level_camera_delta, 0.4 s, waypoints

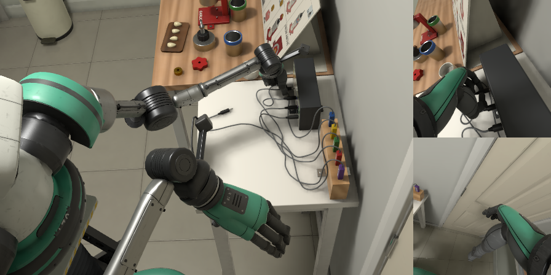R -15 770 368, 0 100 0, 96 0 -27, 96, tips 15 -12 123, 21 106 124, 4 106 125, -13 107 122, -28 104 102. L 114 1136 1000, 26 94 -23, 9 -26 -96, 0, tips 16 -35 106, 19 -55 108, 6 -45 63, -10 -43 56, -22 -41 51. Base. Camera 2025, -9 80 59, 99 12 0

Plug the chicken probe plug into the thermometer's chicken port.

R500500500 L507500500500500500501t504481488i504519487m500500500r500500500l500500499 B500500500
